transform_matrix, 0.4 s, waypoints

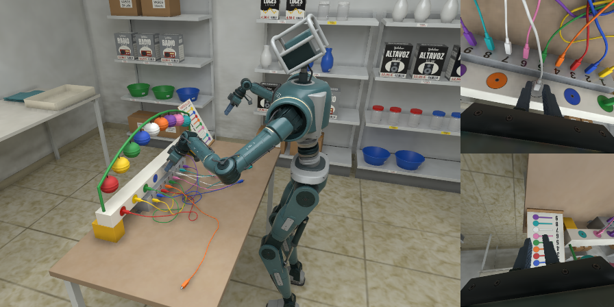R 501 -343 203, 52 21 -82, -38 93 0, 22. L 596 245 120, 58 0 -82, -1 100 -1, 22. Base. Camera -105 1431 890, 28 -84 -46, -95 -31 -1
right matrix: -0.764 -0.378 0.523 0.501 -0.312 0.926 0.213 -0.343 -0.565 0.000 -0.825 0.203; gripper: 0.022
left matrix: -0.818 -0.012 0.575 0.596 -0.014 1.000 0.002 0.245 -0.575 -0.007 -0.818 0.120; gripper: 0.022
base: 0.000 0.000 0.000

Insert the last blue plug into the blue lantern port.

right matrix: -0.766 -0.366 0.528 0.500 -0.303 0.930 0.205 -0.343 -0.566 -0.003 -0.824 0.204
left matrix: -0.810 0.138 0.570 0.545 0.109 0.990 -0.085 0.239 -0.577 -0.007 -0.817 0.160
base: 0.000 -0.001 0.000
